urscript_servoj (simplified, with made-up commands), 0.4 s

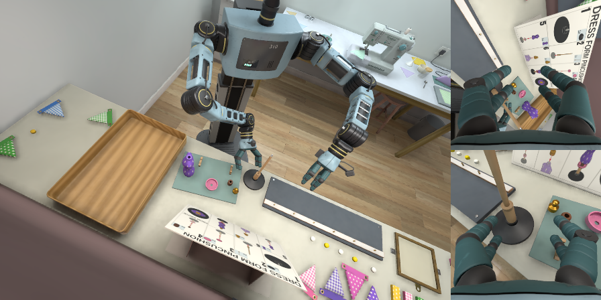R joints 75 15 -128 107 5 -81 -147, 464 -28 74, 82 6 -57, 7 -100 1, 86, tips 19 -51 131, 19 51 131, -19 51 131, -19 -51 131. L joints 84 41 -83 81 -89 52 -13, 644 118 282, 43 -47 -77, 47 -61 64, 44, tips 18 30 131, 19 -31 131, -19 -30 131, -19 30 131. Torso joints 777. Base. Camera 865 -350 937, -49 21 -85, 14 98 16
right: servoj([1.3068, 0.2617, -2.2325, 1.8673, 0.0800, -1.4115, -2.5589])
right: rq_move(58)
right: set_thumb([0.019, -0.051, 0.131])
right: set_index([0.019, 0.051, 0.131])
right: set_middle([-0.019, 0.051, 0.131])
right: set_ring([-0.019, -0.051, 0.131])
left: servoj([1.4649, 0.7145, -1.4547, 1.4182, -1.5537, 0.9142, -0.2298])
left: rq_move(154)
left: set_thumb([0.018, 0.030, 0.131])
left: set_index([0.019, -0.031, 0.131])
left: set_middle([-0.019, -0.030, 0.131])
left: set_ring([-0.019, 0.030, 0.131])
set_torso([0.777])
set_base([0.000, 0.000, 0.0000])

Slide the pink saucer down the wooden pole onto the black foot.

right: servoj([1.3592, 0.4683, -2.2892, 1.9403, -0.0054, -1.4862, -2.4585])
right: rq_move(57)
left: servoj([1.4652, 0.7148, -1.4550, 1.4193, -1.5549, 0.9138, -0.2286])
left: rq_move(153)
left: set_ring([-0.019, 0.031, 0.131])
set_base([0.000, 0.000, -0.0001])
